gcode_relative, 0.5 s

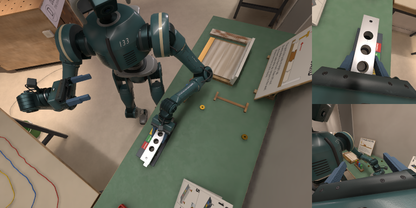R 321 -63 1248, -30 95 -7, 92 31 25, 110. L 443 164 893, 56 -32 -77, -50 -86 0, 54. Base. Camera 597 253 1663, -42 -12 -90, -1 99 -13

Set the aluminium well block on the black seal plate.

T2 G91 G1 X0.4 Y-1.8 Z-3.1 A0.0 B0.0 C0.0 S39.5
